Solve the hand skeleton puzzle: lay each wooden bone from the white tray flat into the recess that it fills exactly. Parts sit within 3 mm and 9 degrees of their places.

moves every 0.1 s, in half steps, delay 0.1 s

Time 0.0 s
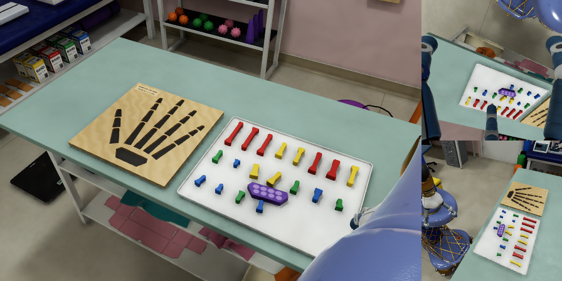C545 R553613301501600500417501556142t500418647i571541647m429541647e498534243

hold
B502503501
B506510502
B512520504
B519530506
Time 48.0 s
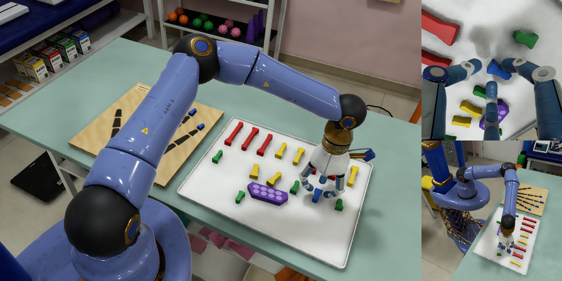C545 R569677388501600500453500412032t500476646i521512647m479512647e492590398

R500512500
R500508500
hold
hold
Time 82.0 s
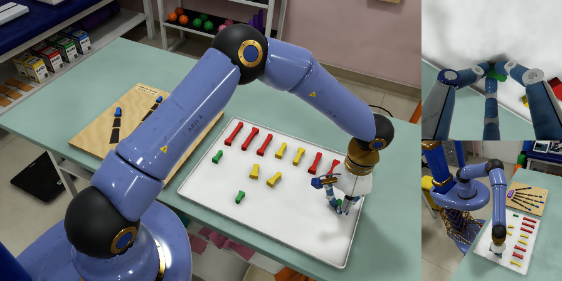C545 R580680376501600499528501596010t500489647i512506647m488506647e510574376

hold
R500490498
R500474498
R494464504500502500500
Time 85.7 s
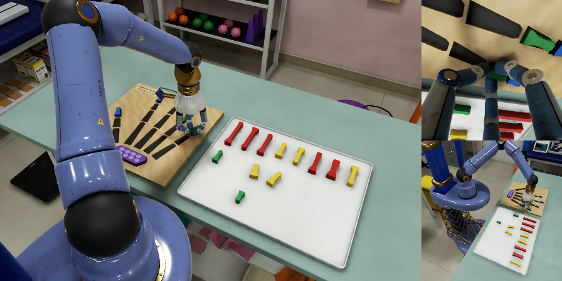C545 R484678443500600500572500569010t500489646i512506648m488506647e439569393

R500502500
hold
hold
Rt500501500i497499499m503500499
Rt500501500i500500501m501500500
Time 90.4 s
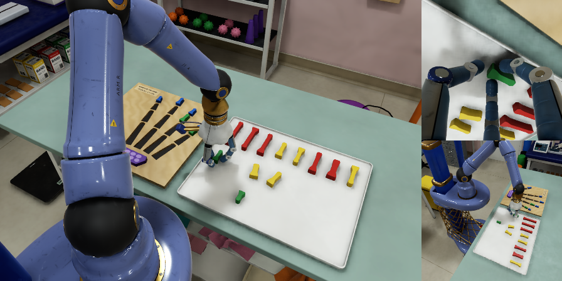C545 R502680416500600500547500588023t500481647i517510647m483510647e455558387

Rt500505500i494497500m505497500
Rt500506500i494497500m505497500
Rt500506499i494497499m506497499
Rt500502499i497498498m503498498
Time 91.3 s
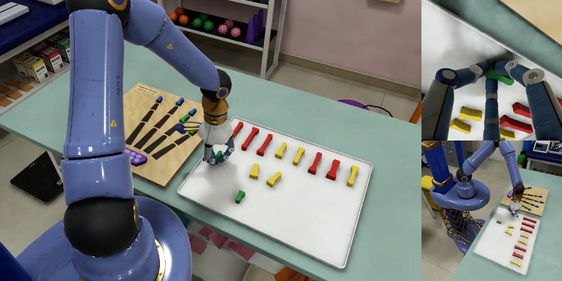C545 R502680416500600500547500588012t500487647i512507647m487507647e455558387

R498466502
R493464511e479488487
R484472525
R467480546
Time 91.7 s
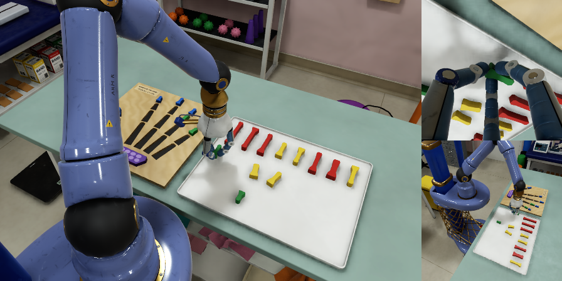C545 R501674418501600500547500588012t500487647i512507647m487507647e452556384

R454486565500502500500
R442490584
R433494599e458536525
R425496605e458544529
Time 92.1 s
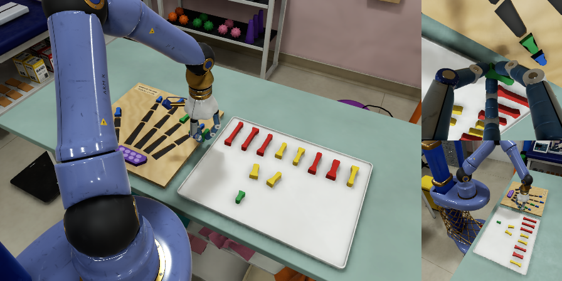C545 R491671433501600499548500588012t500487647i512507647m487507647e446558386

R425498605e464548529
R429498601502502502500e472550530
R432500597
R442504586
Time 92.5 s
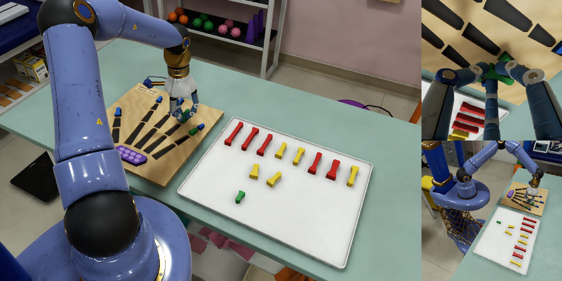C545 R475670455501600499549500587012t500487647i512506647m487507647e438569393

R454508567
R471514544
R484518527
R493514513502502500500
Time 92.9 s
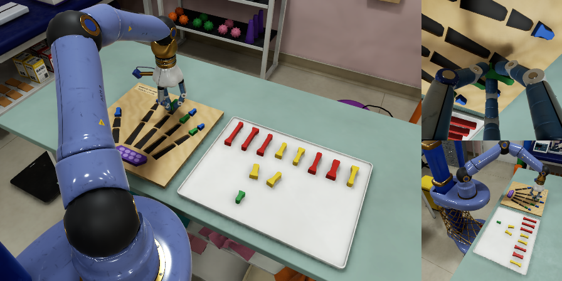C545 R466673467501600499549500587012t500487647i512506647m487507647e436579398

hold
R500500500502500500500
hold
hold
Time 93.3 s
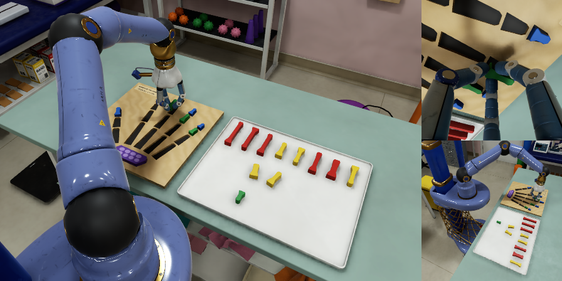C545 R466674469501600500550500587012t500487647i512506647m487507647e436580399

R500508500
R500516498500498500500
R502518500
R502514500
R500512500
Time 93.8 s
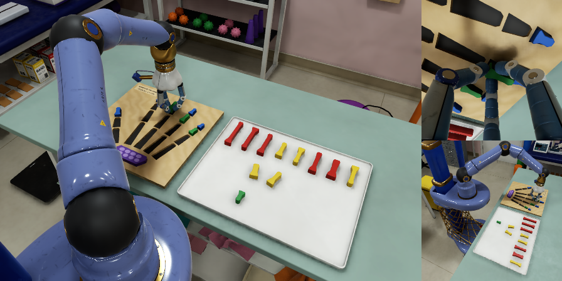C545 R466676469501600500549499587012t500487647i512506647m487507647e436581400

R498510498
hold
Rt500502499i495499498m505498498
hold
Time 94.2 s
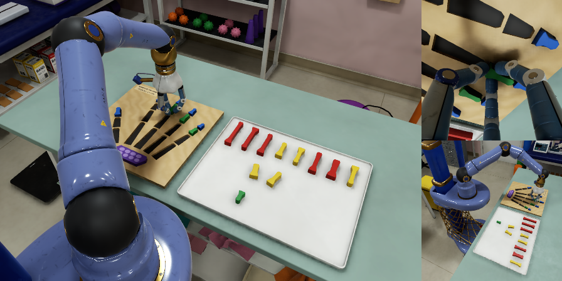C545 R466679468501600500549499587012t500487647i512507647m487507647e436582400

hold
Rt500501499i497499499m502499499
Rt500501500i500499500m500499500
Rt500499500i501500500m499500500
Rt500498500i502501500m498501500
Rt500497500i502502500m498502500
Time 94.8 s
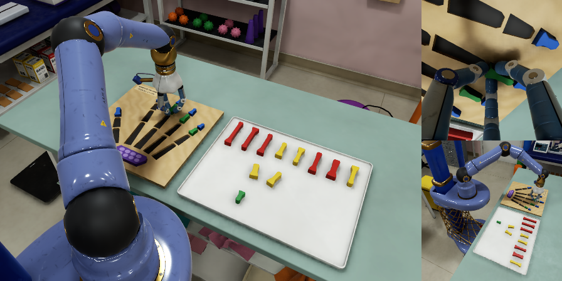C545 R466679468501600500549499587013t500486647i512507647m487507647e436582400

Rt500497500i503502500m497502500
Rt500492500i509505500m492505500
Ri510506500m491506500
Ri510506499m491506499
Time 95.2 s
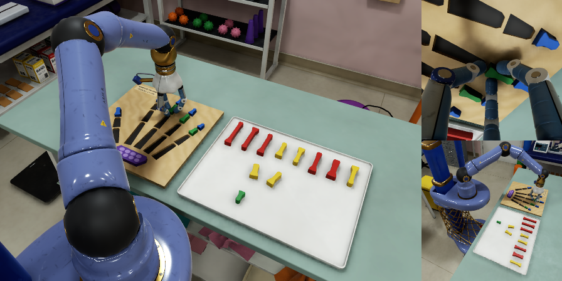C545 R466679468501600500549499587018t500483647i514508647m485508647e436582400

Ri507505499m494504499
Rt500499500i501501500m499501500
Ri498499501m502499501
R500490500i496498501m503498501
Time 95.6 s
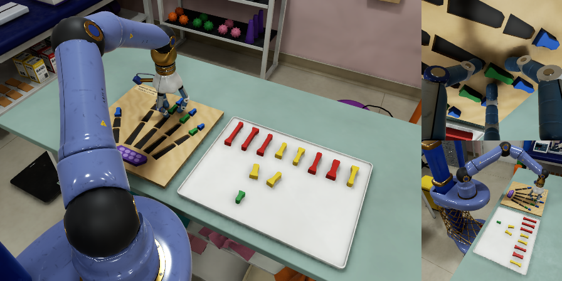C545 R466679468501600500549499587037t500477647i525514646m476514646e436582400

R500474500i497498500m503498500
R504466496500506500500
R509466485500516500500
R520474471500532500500
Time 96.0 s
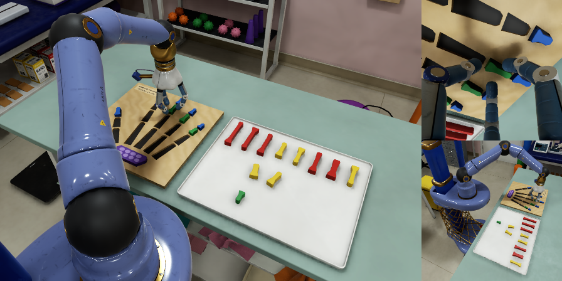C545 R466674468501600500550499586033t500476647i521512647m479512647e436580399

R533480454500550500500e487472481
R542486437498570500500e485472479
R551492422498586500500e486472477
R556498414500594500500e489474479
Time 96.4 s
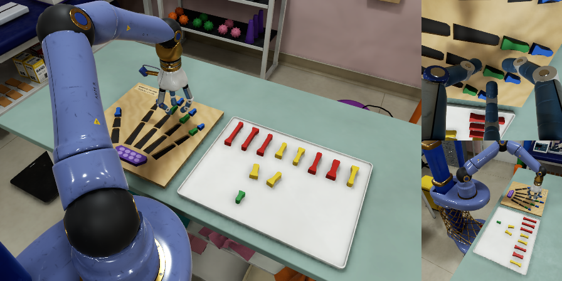C545 R471670461501600501572499569032t500476647i521512647m479512647e434573395

R558500412500596500500e491478481
R558500412498596500500e493484486
R558500412498598500500e495490490
R558500412498598500500e498494494
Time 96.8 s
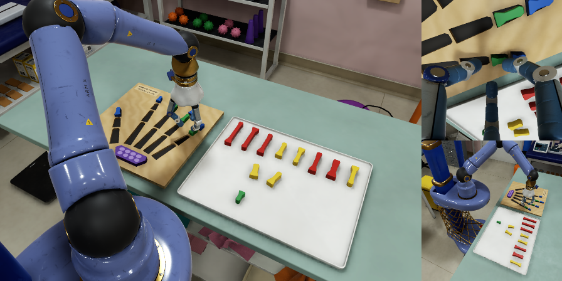C545 R483670443500600501600500507032t500476647i521512647m479512647e432568391

R558500412498596500500
R558500414498596500500
R560500412498598498500e509506509
R558500412498596500500e513512513
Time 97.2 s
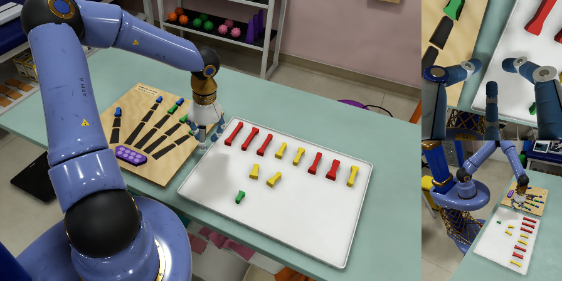C545 R495670424500600501580501440032t500476647i521512647m479512647e434566389

R558502414498594500500
R558502414498596500500
R556502414498594500500
R551504420498586500500e536520524
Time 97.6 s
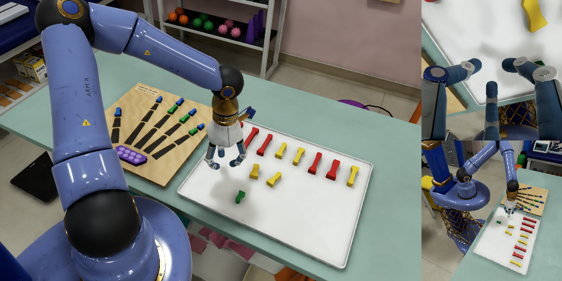C545 R509670403500600501511501401032t500476647i521512647m479512647e438568392

R544510435498570500500
R529518456498550498500
R518524471498532498500
R511520483498518500500
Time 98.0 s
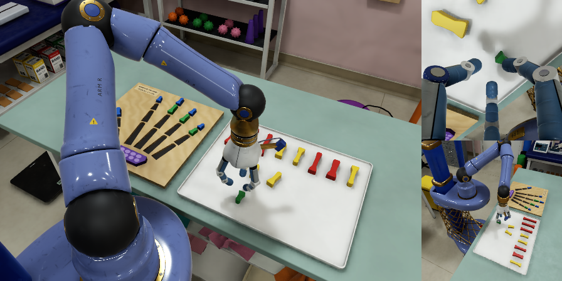C545 R518672389500600501460501409032t500476647i521512647m479512647e446572397

hold
hold
R498500500
hold
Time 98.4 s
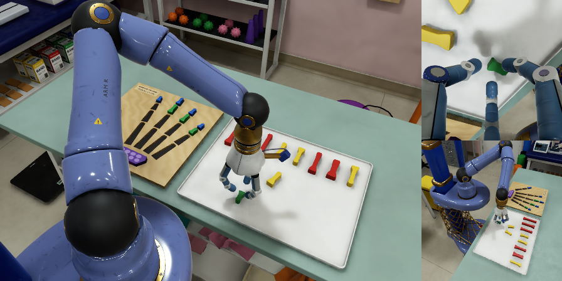C545 R519675387500600500452500412032t500476647i521512647m479512647e449574398

R500506500
R500514500
R498518500
R498518500
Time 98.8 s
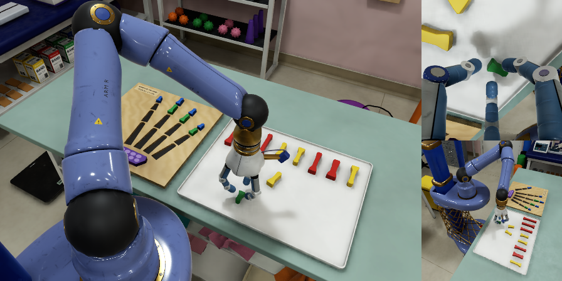C545 R519676387500600500453500412032t500476647i521512647m479512647e449574399

R500516500
R502510500
R500506500
hold
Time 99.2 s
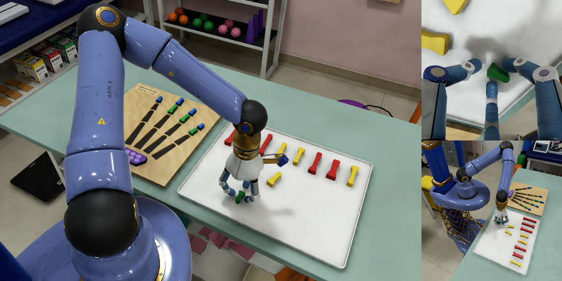C545 R519680387500600500453500412032t500476647i521512647m479512647e450576400

hold
hold
Rt500506500i496498500m504497500
hold
Rt500506500i496498500m504497500
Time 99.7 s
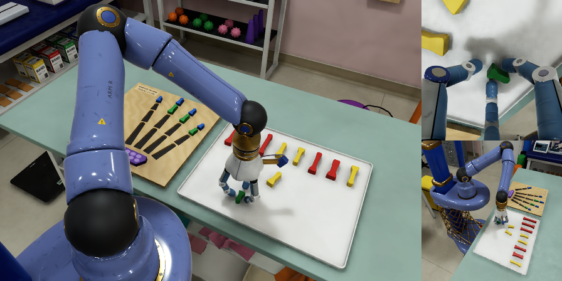C545 R519680387500600500453500412028t500479647i520511647m481511647e450576400

Rt500506500i495497500m505498500
Rt500506500m505498500
Rt500506500i495497500m505498500
Rt500506500i495497500m505497500
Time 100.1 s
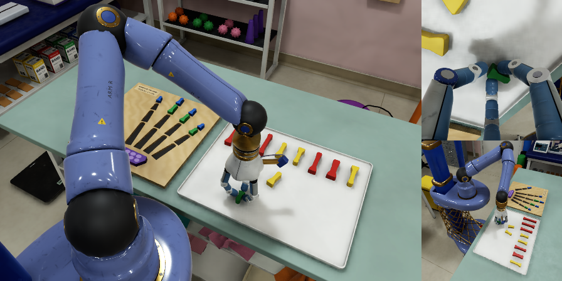C545 R519680387500600500453500412017t500485647i515509647m485509647e450576400

Rt500506500i495497500m505497500
Rt500502499i498499499m502498499
Rt500503497i496498497m504497497
hold
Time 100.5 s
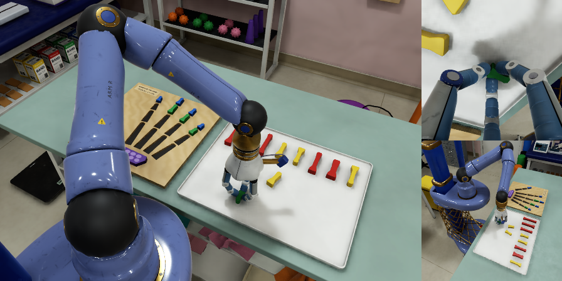C545 R519680387500600500453500412011t500489648i513507648m488507648e450576400

Rt500503498m504498497
hold
hold
R500482500
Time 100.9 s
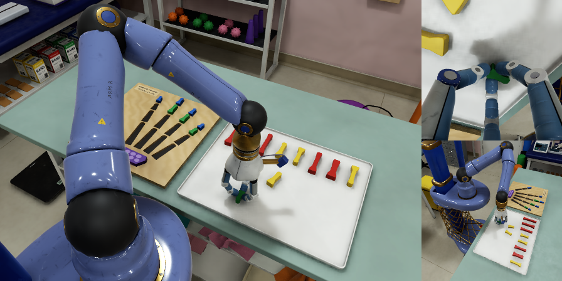C545 R519680387500600500453500412011t500489646i513507646m488507646e450576400

R498464502500498500500e483486491
R491460509500488500500
R483468521500476500500
R469476540500456500500
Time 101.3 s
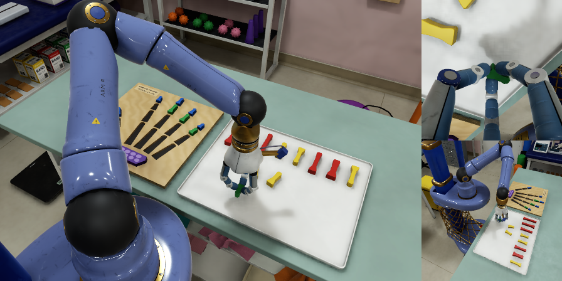C545 R518674388500600500458500409011t500489646i513507646m488507646e447573398

R454480559500436500500
R439488576500418500500e448482473
R432494587500404500500e448486475
R426496593500398500500e456488475
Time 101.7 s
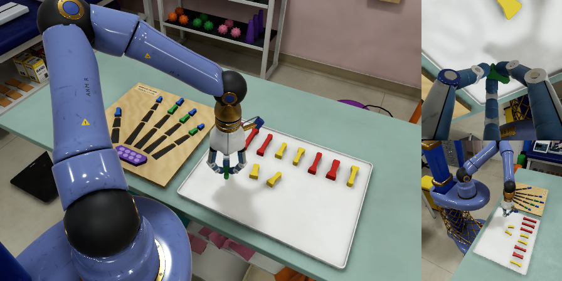C545 R507670402501600500508500400011t500489646i513507646m488507646e438569393

R426498593500400502500e468488478
R426498593500400502500e477492484
R428498593502398502500e483496489
R428498593502398502500
